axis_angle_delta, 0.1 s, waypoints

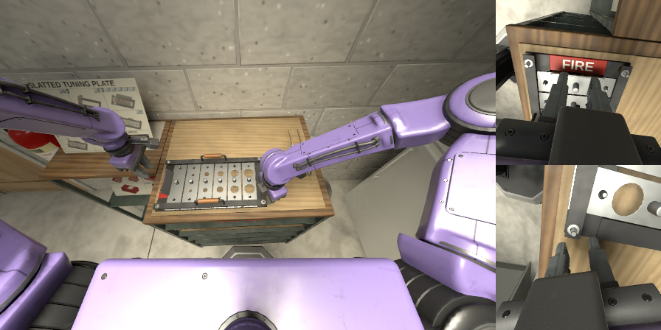R 340 -75 62, 0 0 -100, 90 43 0, 28. L 409 354 130, -1 0 -100, 100 -4 -1, 28. Base. Head 0 58. Camera 119 1 629, 53 0 -85, 0 -100 0

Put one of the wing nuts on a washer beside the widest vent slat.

right position: 4.1 -6.5 0.5; rotation: -0.03 0.02 1.00 11.8
left position: 0.0 -0.1 0.0; rotation: 0.25 -0.36 0.90 0.6
base: 0.0 0.0 0.0
head: -0.1 -0.2
